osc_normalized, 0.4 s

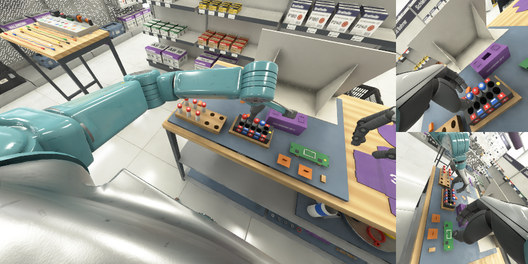R 444 -227 210, 0 0 -100, 57 82 0, 22, tips 15 28 124, 24 66 126, 7 65 125. L 522 18 109, 4 -4 -100, -100 0 -4, 27, tips 15 -25 125, 23 -68 125, 6 -68 125. Base. Camera 137 33 477, 50 27 -82, 47 -88 0

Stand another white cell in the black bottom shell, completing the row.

[0.000, 0.000, 0.000, 0.000, 0.000, 0.000, 0.54, 0.000, 0.000, 0.000, 0.000, 0.000, 0.000, 0.000, 0.000, 0.000, -0.153, 0.514, -0.025, 0.025, 0.024, -0.001, 0.29, 0.000, 0.000, 0.000, 0.000, 0.000, 0.000, 0.000, 0.000, 0.000, 0.000, 0.000, 0.000]
